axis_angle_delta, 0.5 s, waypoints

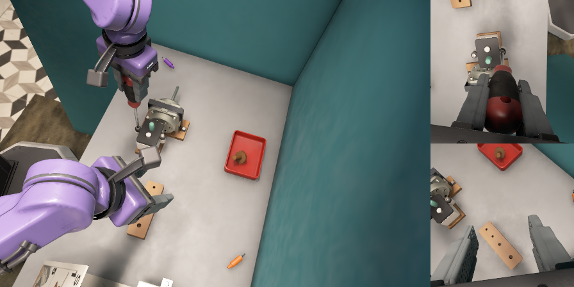R 591 -209 228, 42 41 -81, 70 -72 0, 60. L 523 -13 231, 0 0 -100, -87 49 0, 32. Camera 640 -404 788, 9 46 -88, 99 6 13

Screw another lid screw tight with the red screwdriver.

right position: 0.1 0.0 0.0
left position: 0.0 -0.3 -0.2; rotation: 0.00 0.00 -1.00 65.1; gripper: 0.1
